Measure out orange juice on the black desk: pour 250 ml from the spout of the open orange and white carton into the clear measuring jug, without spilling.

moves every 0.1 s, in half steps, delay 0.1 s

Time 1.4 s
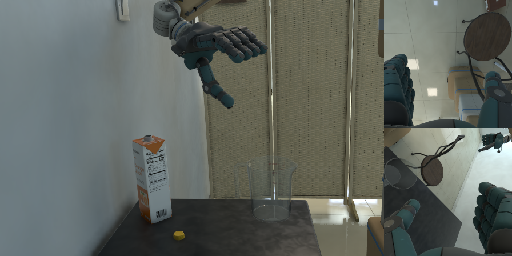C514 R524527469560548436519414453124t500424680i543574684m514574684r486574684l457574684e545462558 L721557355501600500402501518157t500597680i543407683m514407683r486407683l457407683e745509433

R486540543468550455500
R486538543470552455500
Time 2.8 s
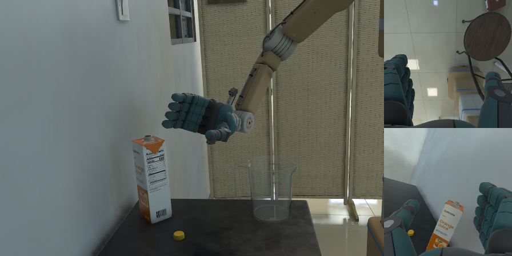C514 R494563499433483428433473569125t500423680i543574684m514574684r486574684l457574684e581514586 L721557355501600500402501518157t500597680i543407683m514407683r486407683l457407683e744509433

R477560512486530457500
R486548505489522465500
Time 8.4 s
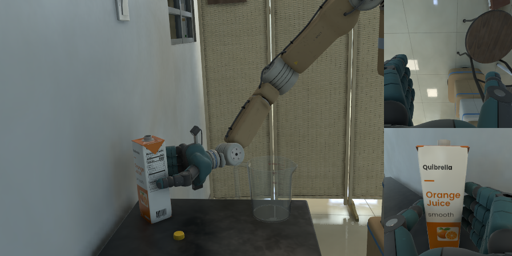C514 R468592484417500444444500583071t500444680i543541684m514541684r486541684l457541684e573538561 L721572355501600500402501519157t500597680i543407683m514407683r486407683l457407683e745524433

Ri500495500m500495500r500495500l500495500
Ri500495500m500495500r500495500l500495500
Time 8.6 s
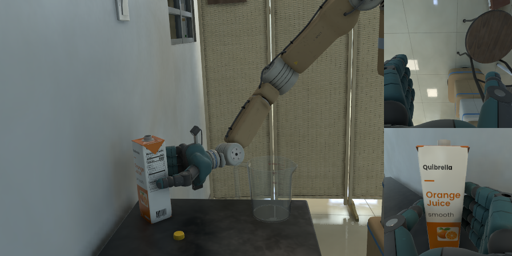C514 R468592484417500444444500583068t500444680i543538684m514538684r486538684l457538684e573538561 L721572355501600500402501519157t500597680i543407683m514407683r486407683l457407683e745524433

Ri500495500m500495500r500495500l500495500
Ri500494500m500494500r500499500l500499500
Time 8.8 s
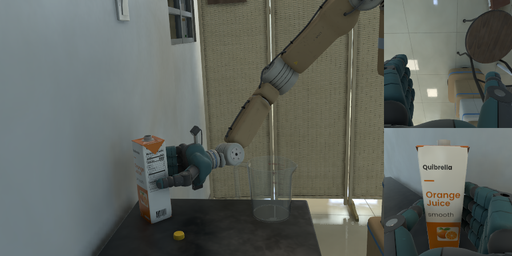C514 R468592484417500444444500583066t500444680i543536684m514536684r486536684l457536684e573538561 L721572355501600500402501519157t500597680i543407683m514407683r486407683l457407683e745524433

Ri500494500m500499500
Rt500505500i500498499m500498499r500498499l500498499
Rt500512499i500496499m500496499r500496499l500496499
Rt500519498i500493498m500493498r500493498l500493498
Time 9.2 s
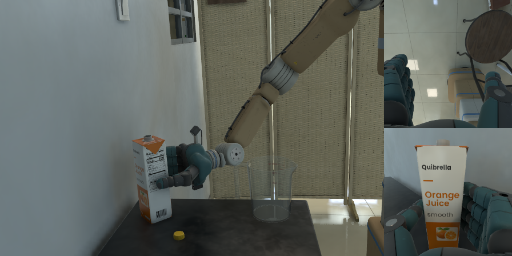C514 R468592484417500444444500583065t500444680i543535684m514535684r486535684l457535684e573538561 L721572355501600500402501519157t500597680i543407683m514407683r486407683l457407683e745524433

hold
Rt500518498i500492498m500492498r500492498l500492498
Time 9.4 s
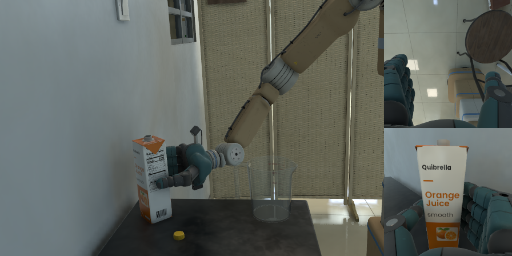C514 R468592484417500444444500583062t500446680i543534683m514534683r486534683l457534683e573538561 L721572355501600500402501518157t500597680i543407683m514407683r486407683l457407683e745524433

hold
hold
hold
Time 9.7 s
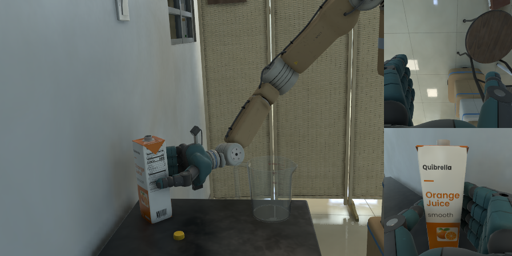C514 R468592483417500444444500583062t500446680i543534683m514534683r486534683l457534683e573538560 L721572355501600500402501518157t500597680i543407683m514407683r486407683l457407683e745524433

R502484502
R502472502
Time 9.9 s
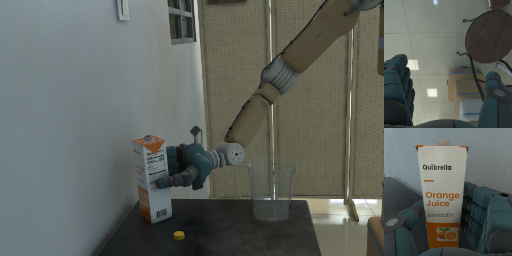C514 R468592484417501444444500583062t500446680i543534683m514534683r486534683l457534683e573538561 L721572355501600500402501518157t500597680i543407683m514407683r486407683l457407683e745524433

R502452500
R504436498
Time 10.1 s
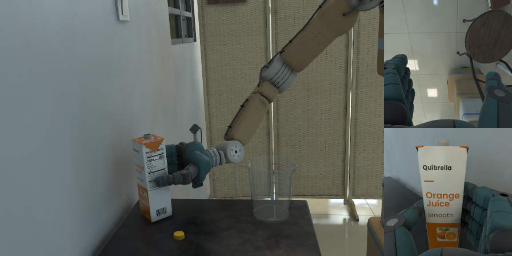C514 R467587484417501444444500583062t500447680i543534683m514534683r486534683l457534683e572535564 L721572355501600500402501519157t500597680i543407683m514407683r486407683l457407683e745524433

R504440498
R504456498
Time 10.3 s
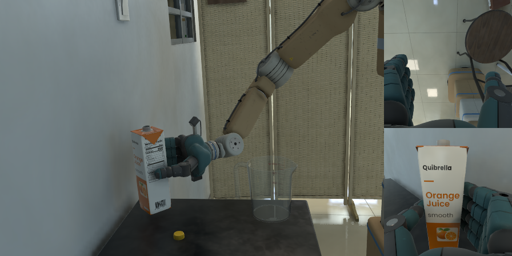C514 R468582484417501444444500583062t500447680i543534683m514534683r486534683l457534683e570531568 L721572355501600500402501518157t500597680i543407683m514407683r486407683l457407683e745524433

hold
hold
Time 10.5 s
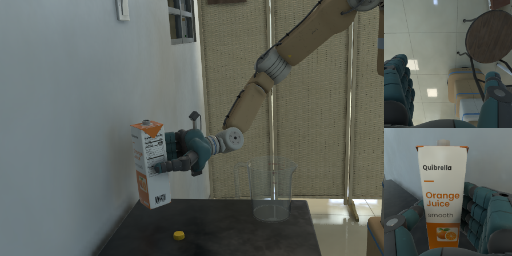C514 R468581484417501444444500583062t500447680i543534683m514534683r486534683l457534683e569530569 L721572355501600500402501518157t500597680i543407683m514407683r486407683l457407683e745524433

hold
R504490502
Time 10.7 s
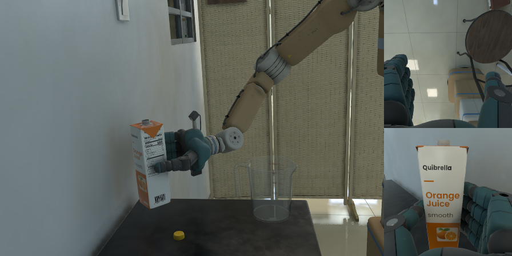C514 R468581484417500444444500583062t500447680i543534683m514534683r486534683l457534683e570530569 L721572355501600500402501518157t500597680i543407683m514407683r486407683l457407683e745524433

R504488502
R504482502
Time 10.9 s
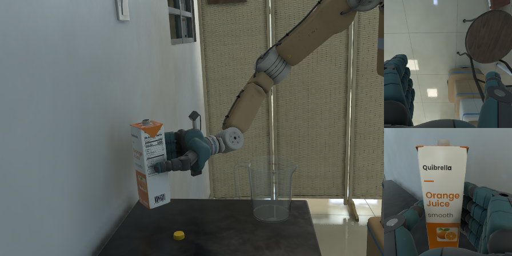C514 R468581484417500444444500583062t500447680i543534683m514534683r486534683l457534683e570530569 L721572355501600500402501519157t500597680i543407683m514407683r486407683l457407683e745524433

R504472500500498500500
R508454503498496500500
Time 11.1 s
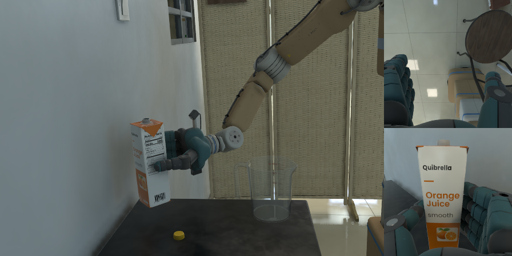C514 R468579484417501444444500583062t500447680i543534683m514534683r486534683l457534683e569528570 L721572355501600500402501519157t500597680i543407683m514407683r486407683l457407683e745524433

R515440507500494502500
R539438517507492507500
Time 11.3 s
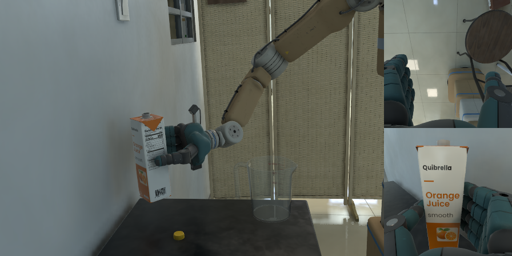C514 R469573484419500442442500581062t500447680i543534683m514534683r486534683l457534683e567523574 L721572355501600500402501519157t500597680i543407683m514407683r486407683l457407683e745524433

R558444525515490513500
R566458528519490518500
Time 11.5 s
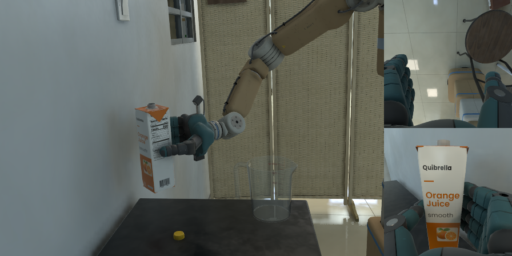C514 R475568487421501439439492579062t500447680i543534683m514534683r486534683l457534683e566515581 L721572355501600500402501519157t500597680i543407683m514407683r486407683l457407683e745524433

R564470528522490520500
R562482527522490522500
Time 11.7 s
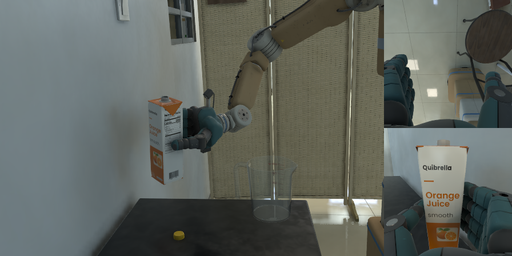C514 R482566490423501437438481576062t500447680i543534683m514534683r486534683l457534683e567510586 L721572355501600500402501518157t500597680i543407683m514407683r486407683l457407683e745524433

R560488525522492522500
R560492525522492522500
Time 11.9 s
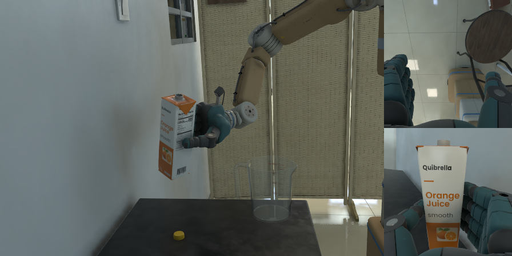C514 R489565492424501434437470572062t500446680i543534683m514534683r486534683l457534683e569507590 L721572355501600500402501518157t500597680i543407683m514407683r486407683l457407683e745524433

R562494527522492524500
R562496527522494524500
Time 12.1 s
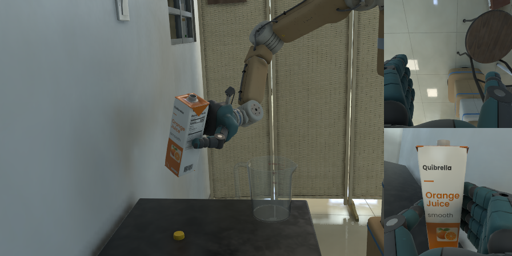C514 R497565496427500432439455566061t500446680i543534683m514534683r486534683l457534683e571506593 L721572355501600500402501519157t500597680i543407683m514407683r486407683l457407683e745524433

R560498525522494522500
R556500523522492522500
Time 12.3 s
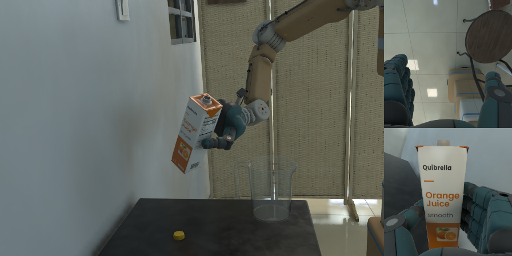C514 R502565498428500431441448562061t500446680i543534683m514534683r486534683l457534683e575505597 L721572355501600500402501519157t500597680i543407683m514407683r486407683l457407683e745524433

R554502521522494524500
R551502516522494524500
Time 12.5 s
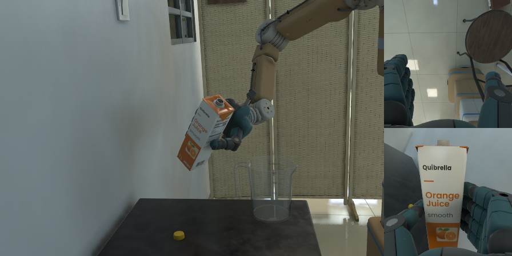C514 R508566500429500429445438555061t500446680i543534683m514534683r486534683l457534683e578506600 L721572355501600500402501518157t500597680i543407683m514407683r486407683l457407683e745524433

R547502514522494524500
R541502510522496524500
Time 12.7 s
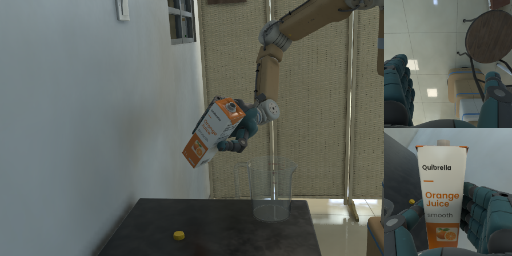C514 R513567501431500428450428548061t500446680i543533683m514533683r486533683l457533683e581507602 L721572355501600500402501518157t500597680i543407683m514407683r486407683l457407683e745524433

R538502505520498524500
R532500499520498522500
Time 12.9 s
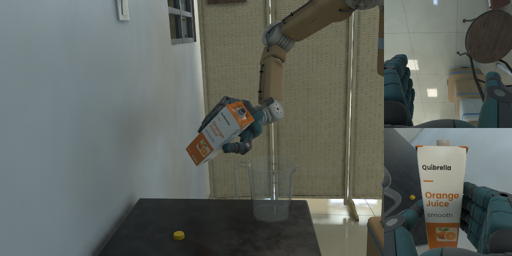C514 R517568502431500428456420542062t500446680i543533683m514533683r486533683l457533683e585508603 L721572355501600500402501518157t500597680i543407683m514407683r486407683l457407683e745524433

R526498496520498522500
R518496496518498520500
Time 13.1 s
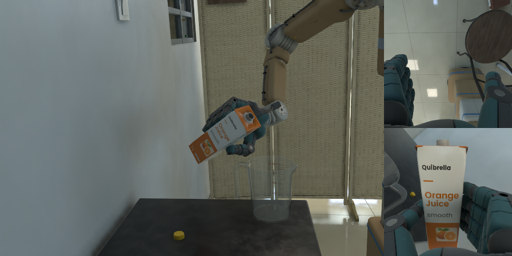C514 R519569501431500427463414535062t500445680i543533683m514533683r486533683l457533683e587510604 L721572355501600500402501518157t500597680i543407683m514407683r486407683l457407683e745524433

R514496495517498517500
R510494495513500513500
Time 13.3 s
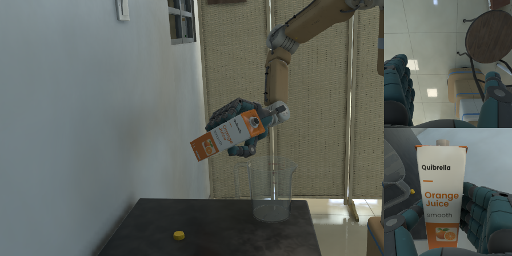C514 R521569500432500427469410529062t500445680i543533683m514533683r486533683l457533683e588510604 L721572355501600500402501518157t500597680i543407683m514407683r486407683l457407683e745524433

R508494497509500511500
R506492499505498508500
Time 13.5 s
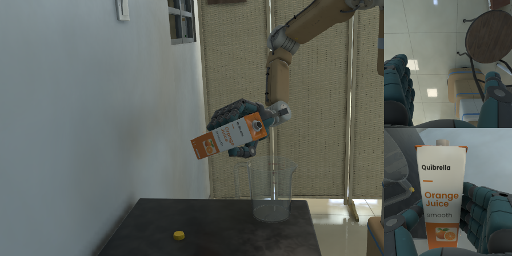C514 R521569500431500427472407526062t500445680i543533683m514533683r486533683l457533683e588511604 L721572355501600500402501518157t500597680i543407683m514407683r486407683l457407683e745524433

R504492500504498504500
R504492500502500502500
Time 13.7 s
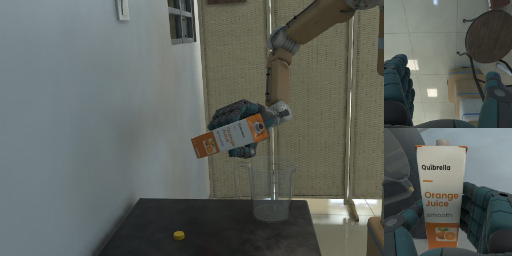C514 R522569500432500427474407524062t500445680i543533683m514533683r486533683l457533683e588511604 L721572355501600500402501519157t500597680i543407683m514407683r486407683l457407683e745524433

hold
hold
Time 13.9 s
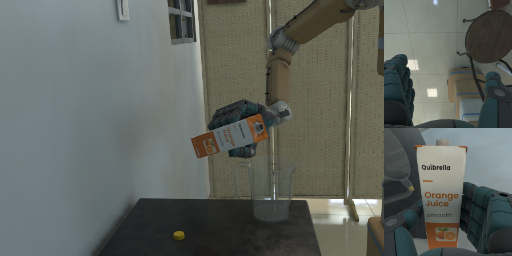C514 R522569500432500427474407524062t500445680i543533683m514533683r486533683l457533683e588511604 L721572355501600500402501519157t500597680i543407683m514407683r486407683l457407683e745524433

R502494502
hold
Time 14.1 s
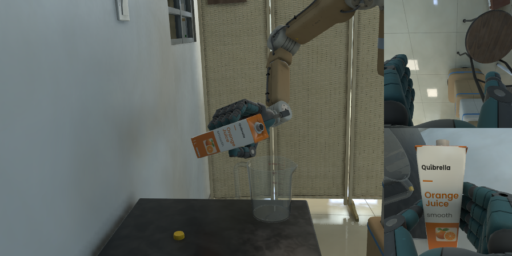C514 R522569500432500427474407524062t500445680i543533683m514533683r486533683l457533683e588511604 L721572355501600500402501519157t500597680i543407683m514407683r486407683l457407683e745524433

hold
hold
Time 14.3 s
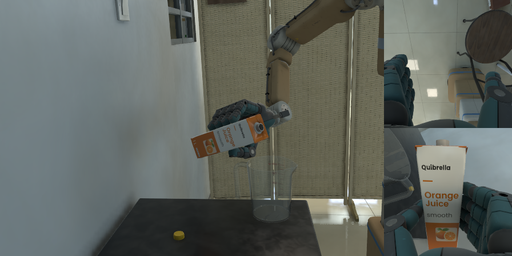C514 R522569500432500427474407524062t500445680i543533683m514533683r486533683l457533683e588511604 L721572355501600500402501518157t500597680i543407683m514407683r486407683l457407683e745524433

hold
hold
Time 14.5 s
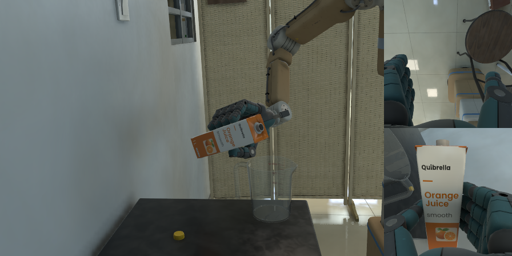C514 R522569500432500427474407524062t500445680i543533683m514533683r486533683l457533683e588511604 L721572355501600500402501518157t500597680i543407683m514407683r486407683l457407683e745524433

hold
hold
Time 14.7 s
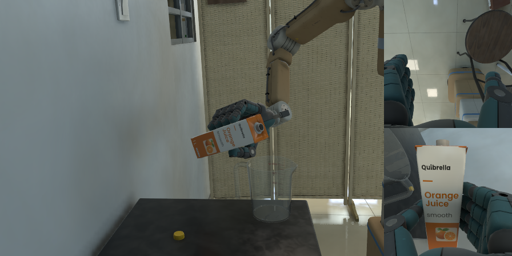C514 R522569500432500427474407524062t500445680i543533683m514533683r486533683l457533683e588511604 L721572355501600500402501518157t500597680i543407683m514407683r486407683l457407683e745524433

hold
hold
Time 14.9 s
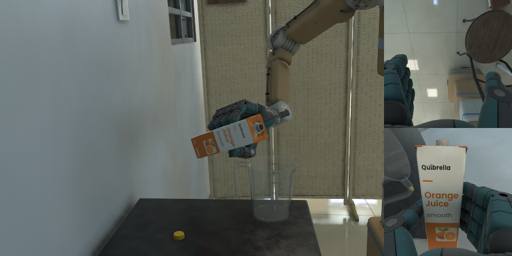C514 R522569500432500427474407524062t500445680i543533683m514533683r486533683l457533683e588511604 L721572355501600500402501518157t500597680i543407683m514407683r486407683l457407683e745524433

hold
hold
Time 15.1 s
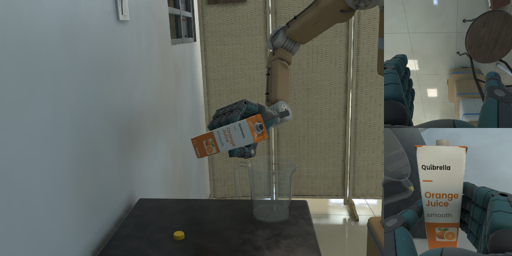C514 R522569500432500427474407524062t500445680i543533683m514533683r486533683l457533683e588511604 L721572355501600500402501518157t500597680i543407683m514407683r486407683l457407683e745524433

hold
R504492500505500508500
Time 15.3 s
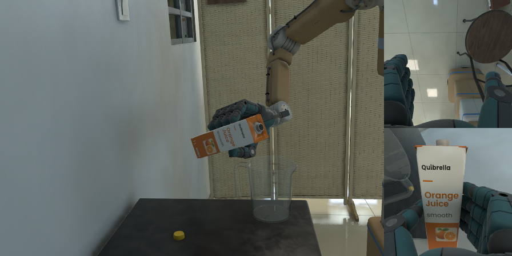C514 R522569500432500427474406524062t500445680i543533683m514533683r486533683l457533683e588511604 L721572355501600500402501518157t500597680i543407683m514407683r486407683l457407683e745524433

R504492500511500515500
R504490500513500515500
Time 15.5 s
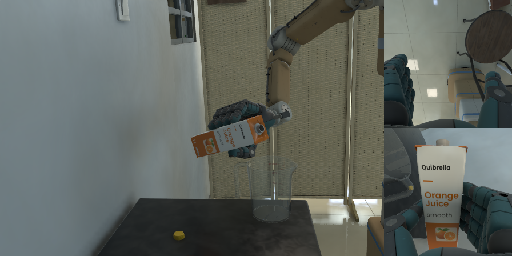C514 R522569499432499427479404520062t500445680i543533683m514533683r486533683l457533683e589512604 L721572355501600500402501518157t500597680i543407683m514407683r486407683l457407683e745524433

R504490500513500513500
R504490500513500513500
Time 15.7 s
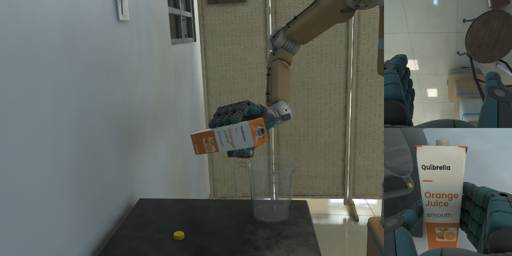C514 R522569499432500427483403516062t500445680i543533683m514533683r486533683l457533683e588511604 L721572355501600500402501518157t500597680i543407683m514407683r486407683l457407683e745524433

R502490502511500513500
R502490502509500511500
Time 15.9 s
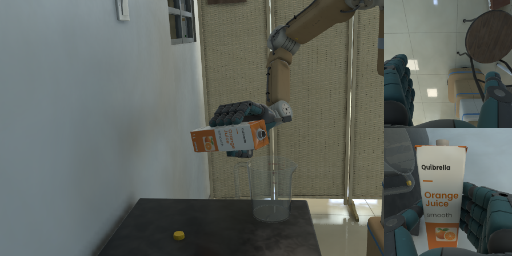C514 R522568499432500427488401511062t500445680i543533683m514533683r486533683l457533683e588511605 L721572355501600500402501518157t500597680i543407683m514407683r486407683l457407683e745524433

R502490502507500509500
R502490500505500508500
